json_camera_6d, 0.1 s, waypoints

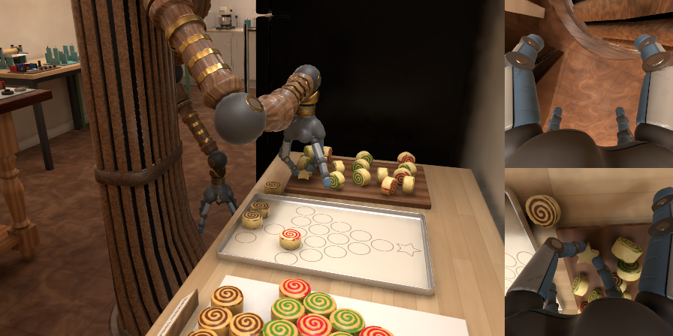R 156 6 1325, 0 93 38, 90 -17 40, 24, tips 0 -21 179, 133 0 168, 0 23 179, -133 0 168. L -145 229 1870, 0 93 38, -63 29 -72, 195, tips 0 110 179, 110 0 179, 0 -110 179, -110 0 179. Base. Camera 1442, 0 -93 -38
{"right": {"position": [0.156, 0.006, 1.325], "rotation": [-0.435, -0.340, 0.834, 0.901, -0.166, 0.402], "gripper": 0.024, "thumb": [0.000, -0.021, 0.179], "index": [0.133, 0.000, 0.168], "middle": [0.000, 0.023, 0.179], "ring": [-0.133, 0.000, 0.168]}, "left": {"position": [-0.145, 0.229, 1.870], "rotation": [0.773, 0.241, -0.587, -0.634, 0.291, -0.716], "gripper": 0.195, "thumb": [0.000, 0.110, 0.179], "index": [0.110, 0.000, 0.179], "middle": [0.000, -0.110, 0.179], "ring": [-0.110, 0.000, 0.179]}, "base": [0.000, 0.000, 0.000]}

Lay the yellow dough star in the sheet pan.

{"right": {"position": [0.156, 0.004, 1.325], "rotation": [-0.435, -0.341, 0.834, 0.901, -0.166, 0.402], "gripper": 0.010, "thumb": [0.000, -0.018, 0.177], "index": [0.132, 0.000, 0.168], "middle": [0.000, 0.017, 0.176], "ring": [-0.132, 0.000, 0.168]}, "left": {"position": [-0.145, 0.229, 1.870], "rotation": [0.771, 0.245, -0.588, -0.637, 0.289, -0.715], "gripper": 0.195, "thumb": [0.000, 0.110, 0.179], "index": [0.110, 0.000, 0.179], "middle": [0.000, -0.110, 0.179], "ring": [-0.110, 0.000, 0.179]}, "base": [0.000, 0.000, 0.000]}
